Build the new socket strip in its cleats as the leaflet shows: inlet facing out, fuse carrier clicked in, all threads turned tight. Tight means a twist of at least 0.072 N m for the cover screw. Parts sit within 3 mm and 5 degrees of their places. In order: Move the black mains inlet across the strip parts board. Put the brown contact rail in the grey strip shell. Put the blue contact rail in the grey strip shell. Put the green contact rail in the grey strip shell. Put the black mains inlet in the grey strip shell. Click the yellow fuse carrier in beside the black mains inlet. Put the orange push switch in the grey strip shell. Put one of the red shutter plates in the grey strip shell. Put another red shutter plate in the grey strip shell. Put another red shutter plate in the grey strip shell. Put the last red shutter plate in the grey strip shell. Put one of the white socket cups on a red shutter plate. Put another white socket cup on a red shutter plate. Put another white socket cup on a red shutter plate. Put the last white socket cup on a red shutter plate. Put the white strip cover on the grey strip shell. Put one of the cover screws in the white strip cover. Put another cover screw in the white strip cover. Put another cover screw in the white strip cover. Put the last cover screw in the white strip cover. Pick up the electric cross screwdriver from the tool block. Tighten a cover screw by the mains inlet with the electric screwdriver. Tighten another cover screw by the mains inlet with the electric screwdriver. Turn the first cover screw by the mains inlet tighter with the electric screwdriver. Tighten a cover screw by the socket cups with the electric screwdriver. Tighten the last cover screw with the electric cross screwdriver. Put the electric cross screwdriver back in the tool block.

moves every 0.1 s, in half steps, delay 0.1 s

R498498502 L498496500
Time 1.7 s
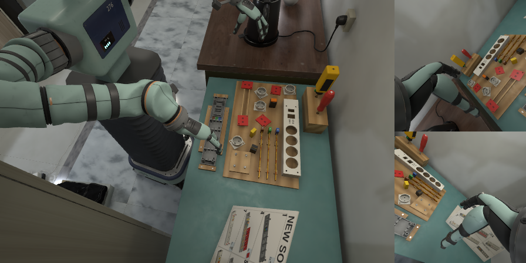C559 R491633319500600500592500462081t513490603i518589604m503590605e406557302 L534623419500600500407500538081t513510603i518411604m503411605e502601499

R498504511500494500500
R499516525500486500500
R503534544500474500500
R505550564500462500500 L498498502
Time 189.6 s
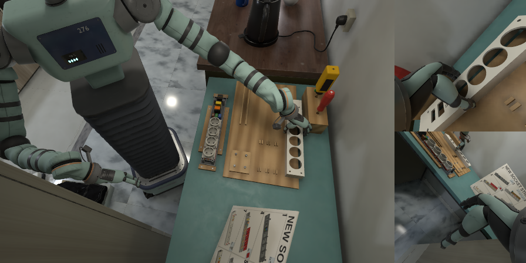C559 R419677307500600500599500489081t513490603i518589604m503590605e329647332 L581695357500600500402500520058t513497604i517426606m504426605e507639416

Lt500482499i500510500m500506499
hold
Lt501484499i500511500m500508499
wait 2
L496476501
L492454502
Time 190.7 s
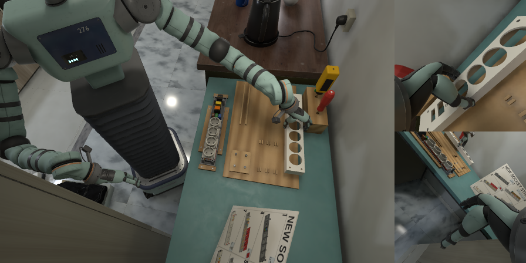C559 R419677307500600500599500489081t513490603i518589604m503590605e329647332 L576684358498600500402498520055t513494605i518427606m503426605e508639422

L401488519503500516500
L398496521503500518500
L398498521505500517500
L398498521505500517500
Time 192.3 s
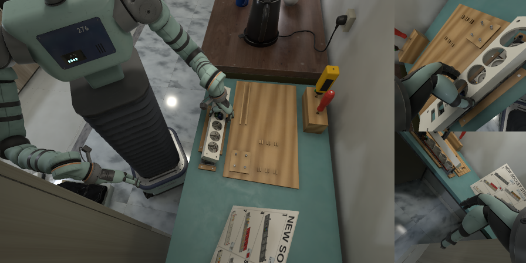C559 R419677307500600500599500489081t513490603i518589604m503590605e329647332 L505683372461592508410460519055t513494605i518427606m503426605e482661440

hold
hold
hold
L501506502498500501500
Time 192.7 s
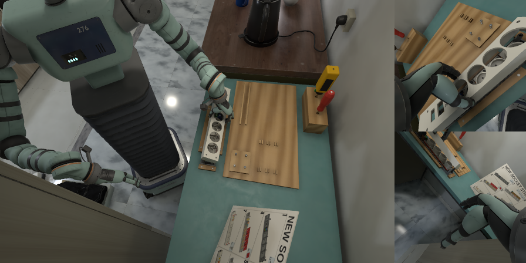C559 R419677307500600500599500489081t513490603i518589604m503590605e329647332 L504684372460591508411459519055t513494605i518427606m503426605e482660441

L501514502
L501516502498500501500
L499514502
L497510503
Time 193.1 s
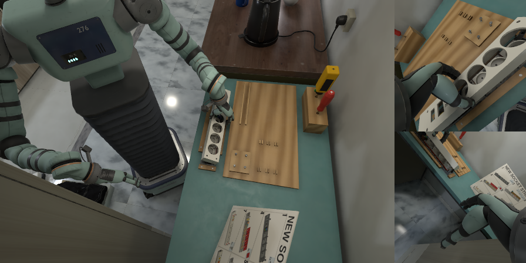C559 R419677307500600500599500489081t513490603i518589604m503590605e329647332 L505688372460591507411459519055t513494605i518427606m503426605e482661442

L492506502
L488502502498500492500
L484498503497500484500
L483498505494498475500
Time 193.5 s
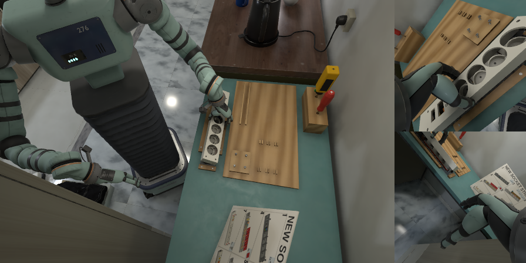C559 R419677307500600500599500489081t513490603i518589604m503590605e329647332 L504690373463593506409463520055t513494605i518427606m503426605e480661444

L483500505492500467500
L483504505493500464500
L485506505494500466500
L488504502494498473500
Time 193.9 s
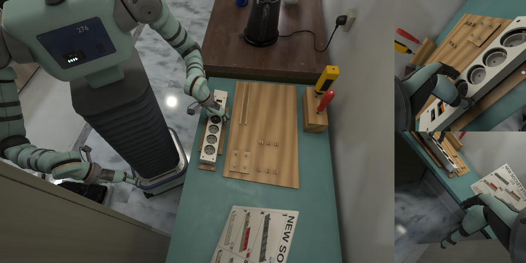C559 R419677307500600500599500489081t513490603i518589604m503590605e329647332 L501691373487599501403487520055t513494605i518427606m503426605e478661450

L494504500494498481500
L498502501
L501500502
L499498504500500500500
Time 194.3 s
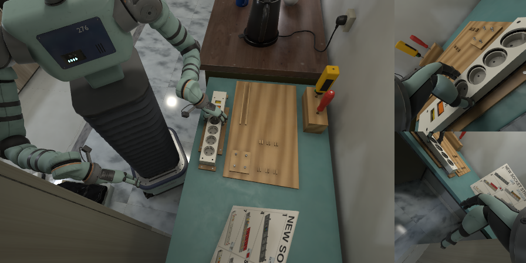C559 R419677307500600500599500489081t513490603i518589604m503590605e329647332 L500692373499600498402499520055t513494605i518427606m503426605e477660453

L497498505
L497498503500502500500
L496498501500504500500
L498498499
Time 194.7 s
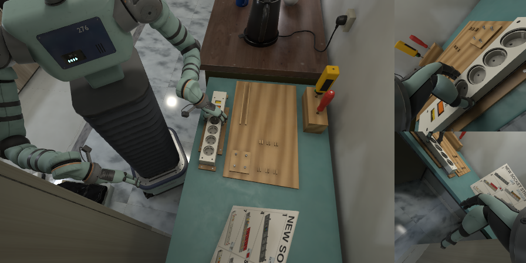C559 R419677307500600500599500489081t513490603i518589604m503590605e329647332 L500692373499600498402500521055t513494605i518427606m503426605e478660453

L499498498
L502498499
hold
L499498504500498500500
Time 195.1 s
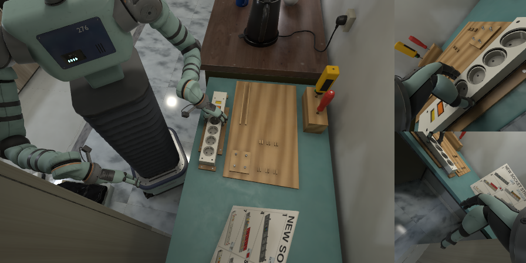C559 R419677307500600500599500489081t513490603i518589604m503590605e329647332 L501693373499600498402500522055t513494605i518427606m503427605e478660453

L498500507500496500500
L495500504
L494498500
L498498499
